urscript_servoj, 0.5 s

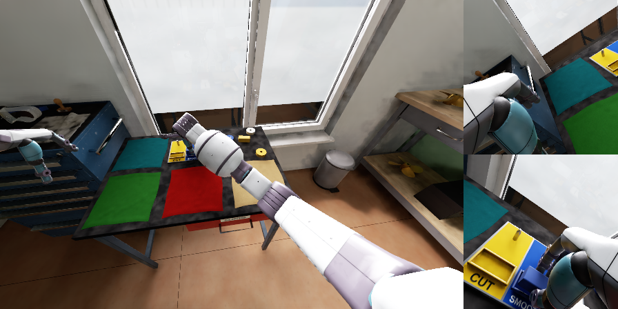R joints 69 3 -43 79 7 -84 43, 850 92 849, 0 0 -100, 100 -2 0, 25, tips 22 35 153, 30 80 154, 6 80 155. L joints 40 64 2 112 59 -80 19, 659 509 1031, 0 0 -100, -100 0 0, 119, tips 21 13 152, 30 -130 154, 6 -130 154. Torso joints 465. Base. Head -10 45. Camera 204 -13 1426, 70 -12 -71, -17 -99 0
servoj([1.2129, 0.0557, -0.7570, 1.3863, 0.1260, -1.4618, 0.7524]) # right
rq_move(202) # right
set_thumb([0.022, 0.035, 0.153]) # right
set_index([0.030, 0.080, 0.154]) # right
set_middle([0.006, 0.080, 0.155]) # right
servoj([0.6895, 1.1254, 0.0301, 1.9566, 1.0343, -1.3949, 0.3380]) # left
rq_move(0) # left
set_thumb([0.021, 0.013, 0.152]) # left
set_index([0.030, -0.130, 0.154]) # left
set_middle([0.006, -0.130, 0.154]) # left
set_torso([0.465])
set_base([0.000, 0.000, 0.0000])
set_head([-0.1730, 0.7868])

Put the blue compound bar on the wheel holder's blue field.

servoj([1.2066, 0.0572, -0.7578, 1.3822, 0.1230, -1.4518, 0.7531]) # right
rq_move(234) # right
set_thumb([0.022, 0.051, 0.148]) # right
set_index([0.030, 0.070, 0.151]) # right
set_middle([0.006, 0.071, 0.151]) # right
set_base([0.000, 0.000, -0.0001])
set_head([-0.1709, 0.7855])
